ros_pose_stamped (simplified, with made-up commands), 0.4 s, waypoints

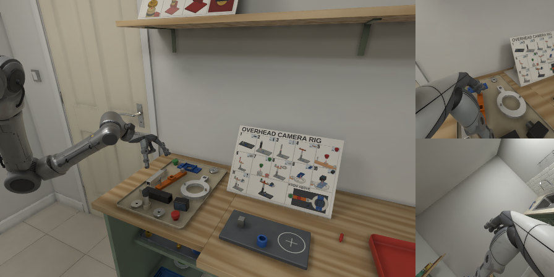R 603 -240 688, 92 39 -8, 40 -90 19, 104, tips 9 -10 133, 25 112 135, 7 113 135, -11 113 131. L 382 520 169, 44 -20 -88, -43 -90 -1, 104, tips 9 10 133, 26 -112 135, 6 -113 135, -11 -43 71. Base. Camera 640 -343 624, -5 92 -38, 100 5 -1
right_pose: {position: {x: 0.6032, y: -0.2402, z: 0.6883}, orientation: {x: -0.702, y: -0.215, z: -0.675, w: 0.073}}
right_gripper: {position: 0.1037}
right_thumb: {thumb_x: 0.0088, thumb_y: -0.0099, thumb_z: 0.1331}
right_index: {index_x: 0.0249, index_y: 0.1122, index_z: 0.1349}
right_middle: {middle_x: 0.0065, middle_y: 0.1127, middle_z: 0.1353}
right_ring: {ring_x: -0.0114, ring_y: 0.1131, ring_z: 0.1313}
left_pose: {position: {x: 0.3817, y: 0.5201, z: 0.1687}, orientation: {x: 0.945, y: -0.214, z: 0.241, w: 0.048}}
left_gripper: {position: 0.1037}
left_thumb: {thumb_x: 0.0087, thumb_y: 0.0101, thumb_z: 0.1330}
left_index: {index_x: 0.0259, index_y: -0.1124, index_z: 0.1349}
left_middle: {middle_x: 0.0065, middle_y: -0.1126, middle_z: 0.1353}
left_ring: {ring_x: -0.0109, ring_y: -0.0432, ring_z: 0.0713}
base: {forward: 0.0000, left: 0.0000, turn_left: 0.000}

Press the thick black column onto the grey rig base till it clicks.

right_pose: {position: {x: 0.6041, y: -0.2402, z: 0.6879}, orientation: {x: -0.702, y: -0.215, z: -0.675, w: 0.073}}
left_pose: {position: {x: 0.3625, y: 0.5255, z: 0.1588}, orientation: {x: 0.957, y: -0.194, z: 0.211, w: 0.043}}
left_thumb: {thumb_x: 0.0088, thumb_y: 0.0099, thumb_z: 0.1331}
left_middle: {middle_x: 0.0065, middle_y: -0.1125, middle_z: 0.1353}
left_ring: {ring_x: -0.0110, ring_y: -0.0430, ring_z: 0.0718}
